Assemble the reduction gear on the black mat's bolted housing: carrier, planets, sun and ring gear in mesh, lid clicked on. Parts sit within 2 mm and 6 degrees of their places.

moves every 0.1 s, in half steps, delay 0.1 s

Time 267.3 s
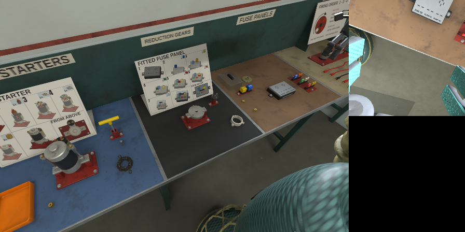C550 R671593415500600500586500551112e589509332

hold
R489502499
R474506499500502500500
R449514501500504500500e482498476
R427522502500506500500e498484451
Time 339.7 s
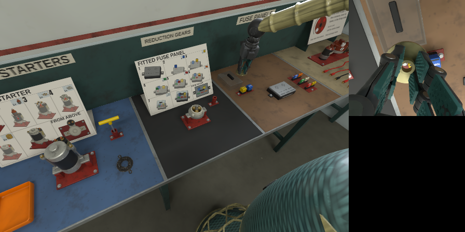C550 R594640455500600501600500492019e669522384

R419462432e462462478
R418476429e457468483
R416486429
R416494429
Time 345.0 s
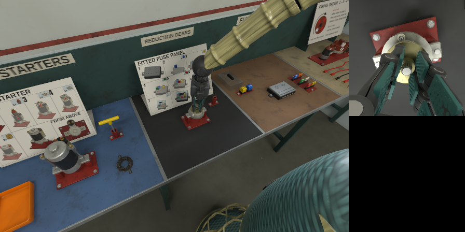C550 R528653396500600500600500492018e609509371

hold
hold
hold
R500502500
R498504499
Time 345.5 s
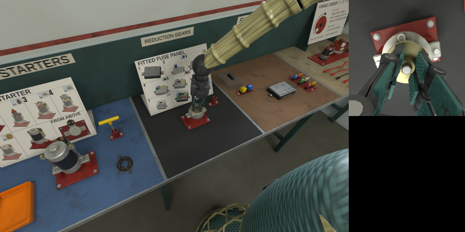C550 R528653396500600500600500492018e609509371

R498506499
R500506500
R500504500
R500504500500500500521
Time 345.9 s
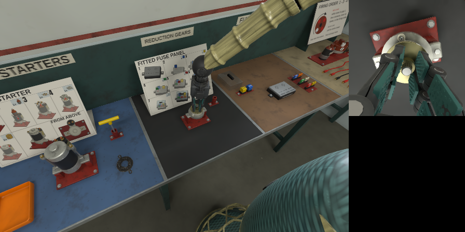C550 R528654396500600500600500492019e609510371

hold
hold
hold
R503500499
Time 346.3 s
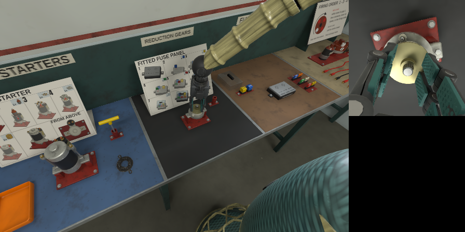C550 R528654396500600500600500492039e609510371

R503486499e514498502
R501468498
R502446496
R502432490500500500540
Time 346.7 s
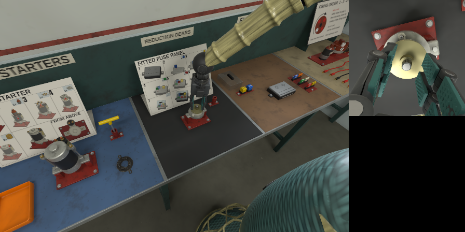C550 R529645395500600500600500492040e613507370

R509422476500500500540e545464468
R516420459500500500540
R522422453500500500540
R520430452498500499528
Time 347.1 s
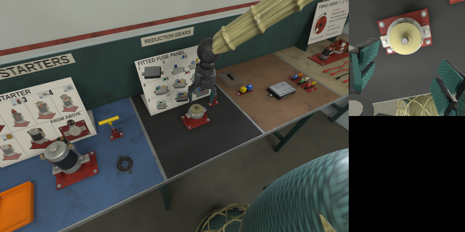C550 R532630388499600501600501492097e623498361

R515448463e539476472
R511466476e530486483
R505484489
R500494496
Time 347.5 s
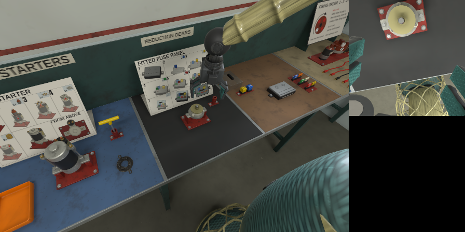C550 R535622382500600500600500492112e629494356

hold
hold
R498510510500500500460
R494524519500500500460
